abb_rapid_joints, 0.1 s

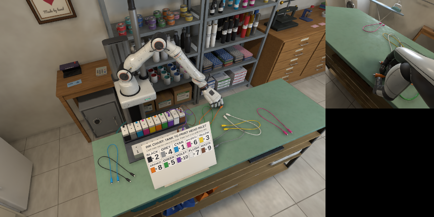R joints -67 44 99 -95 21 132, 377 637 849, -8 26 -96, 95 31 0, 9, tips 24 45 154, 25 89 156, 9 62 105, -14 57 94, -30 55 85. Torso joints 584. Base. Camera 1250 -91 1960, -66 20 -73, 36 93 -7
MoveAbsJ [-66.7,44.2,99.1,-94.7,20.6,132.3], vmax, fine, tool0;
g_MoveTo 9.2;
Set_thumb [24.1,44.9,154.4];
Set_index [24.7,89.1,156.4];
Set_middle [8.9,61.7,105.4];
Set_ring [-13.9,57.2,93.7];
Set_little [-30.2,55.4,84.6];
Set_torso [584.4];
Set_base [0.0,0.0,0.0];

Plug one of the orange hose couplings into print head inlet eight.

MoveAbsJ [-66.7,44.3,99.1,-94.8,20.6,132.5], vmax, fine, tool0;
g_MoveTo 1.1;
Set_thumb [24.1,50.9,154.4];
Set_index [24.7,84.1,156.4];
Set_middle [8.6,61.8,104.7];
Set_ring [-13.9,57.4,93.0];
Set_little [-30.0,55.5,84.8];
